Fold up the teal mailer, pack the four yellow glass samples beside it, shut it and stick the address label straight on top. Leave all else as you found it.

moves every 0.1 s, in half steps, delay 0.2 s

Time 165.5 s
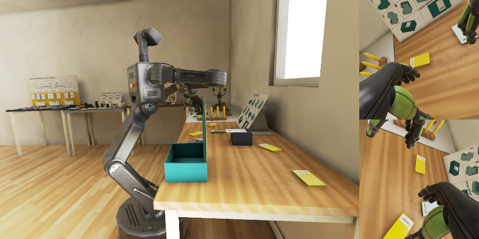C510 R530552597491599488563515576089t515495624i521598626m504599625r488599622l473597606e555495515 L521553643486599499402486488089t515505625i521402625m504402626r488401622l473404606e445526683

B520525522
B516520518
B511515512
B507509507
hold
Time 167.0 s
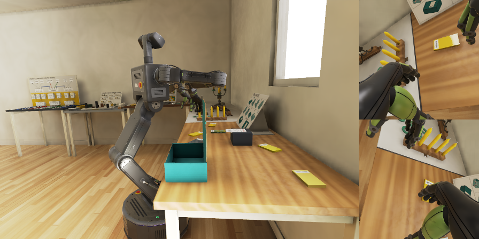C510 R530552621492599488557514581089t515495624i521598626m504599625r488599622l473597606e561495542 L518552667486599498403486481088t515505625i521402625m504402626r488401622l473404606e438526701

L574516458501522494500t500498500i500502500m501500500
L577516458501524494500t500494501i500503500m500501500
L575516457500524493500t500491501i500505500m500503500
L575516457500524493500t500501500i500499500m500501500
L574516458500524493500t500498500i500501500m500501500
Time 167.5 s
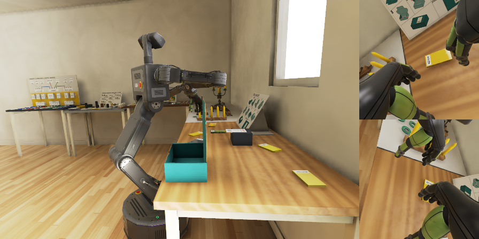C510 R530552621492599488557514581089t515495624i521598626m504599625r488599622l473597606e561495542 L538557656491600500400491501077t516497626i521407626m504404626r488404622l472403606e454529693

L574516458498524492500t499507498i500495499m500499500
L574516458498522492500
L576518459499522490500
L576516459498524492500i500499500
L569514462498522492500t500501500
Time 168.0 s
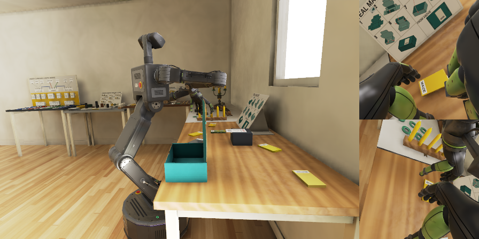C510 R530552621492599488557514581089t515495624i521598626m504599625r488599622l473597606e561495542 L559563645497600501403497523082t515501624i521404625m504404626r488404622l472403606e469528682

L542508476499512495500
L511502493499504497500
hold
hold
hold
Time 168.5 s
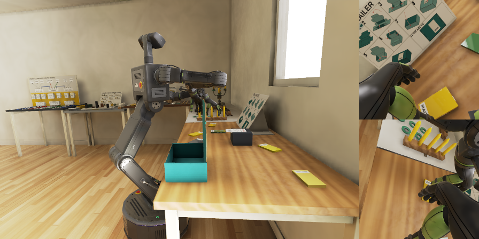C510 R530552621492599488557514581089t515495624i521598626m504599625r488599622l473597606e561495542 L569565639500600500406500534083t515502624i521404625m504404626r488404622l472403606e476527675

hold
L496532502t500497501i500502501r500502500l500502501
L494568506t501492501i500505501m500502500
L494580506t500497500i500502500m500501500
L494572506t500494500i500503500m500502500
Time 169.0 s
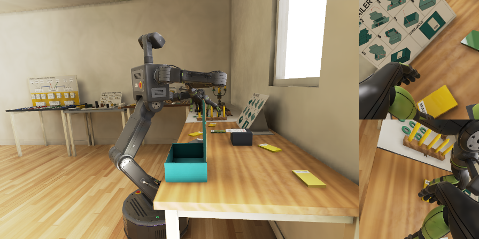C510 R530552621492599488557514581089t515495624i521598626m504599625r488599622l473597606e561495542 L569573640500600500406500534080t515499625i521406626m504404626r488405622l472404607e475530674

L495554504t500490500i500505500m500503500
L497534501t500503500i500499500m500501500
L498522499t500507499e502500497
L497520501i500496499
L497510501
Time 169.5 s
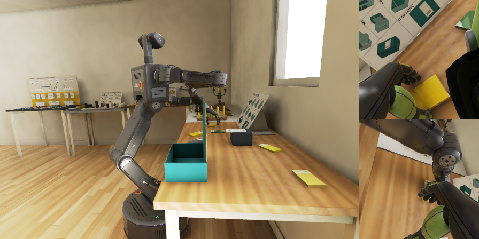C510 R530552621492599488557514581089t515495624i521598626m504599625r488599622l473597606e561495542 L569587641500600500406500534075t515497625i521408626m504407626r488405622l472405607e473534671

Lt500501500
Lm500498500
hold
Lt500499500i500502500m500500501r500502500l500502501
L496500500t500492501i500505501m500502501
L496498500t501485501i500508501m500504500r500507500l500506502
Lt501482500i500510501m500506500
